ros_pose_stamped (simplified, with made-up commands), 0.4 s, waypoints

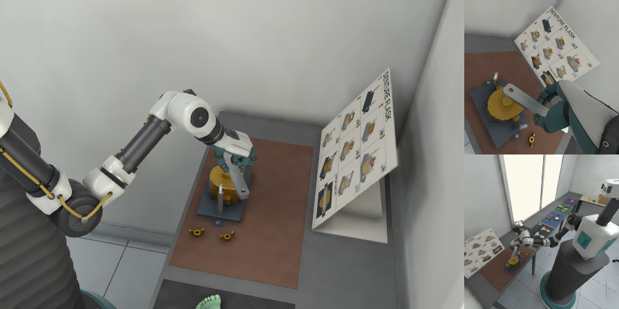R 501 -334 167, 1 0 -100, 89 -45 0, 21, tips 15 30 124, 23 67 125, 6 67 125, -10 43 56, -22 42 51. Base. Camera -143 -955 999, 54 52 -66, 72 -69 4
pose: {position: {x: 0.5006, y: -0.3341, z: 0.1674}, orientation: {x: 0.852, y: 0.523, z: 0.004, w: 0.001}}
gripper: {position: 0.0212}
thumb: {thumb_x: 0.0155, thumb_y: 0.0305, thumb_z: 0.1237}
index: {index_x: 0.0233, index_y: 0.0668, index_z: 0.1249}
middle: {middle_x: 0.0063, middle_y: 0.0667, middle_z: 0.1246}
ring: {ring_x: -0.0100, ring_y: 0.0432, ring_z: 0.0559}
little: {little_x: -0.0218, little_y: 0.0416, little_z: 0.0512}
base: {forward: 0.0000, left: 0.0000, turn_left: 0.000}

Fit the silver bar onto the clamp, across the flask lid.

pose: {position: {x: 0.5369, y: -0.2804, z: 0.1583}, orientation: {x: 0.940, y: 0.341, z: 0.000, w: 0.001}}
gripper: {position: 0.0063}
thumb: {thumb_x: 0.0166, thumb_y: 0.0449, thumb_z: 0.1190}
index: {index_x: 0.0226, index_y: 0.0596, index_z: 0.1232}
middle: {middle_x: 0.0061, middle_y: 0.0592, middle_z: 0.1220}
ring: {ring_x: -0.0101, ring_y: 0.0435, ring_z: 0.0556}
little: {little_x: -0.0212, little_y: 0.0411, little_z: 0.0516}
base: {forward: 0.0001, left: 0.0001, turn_left: 0.000}
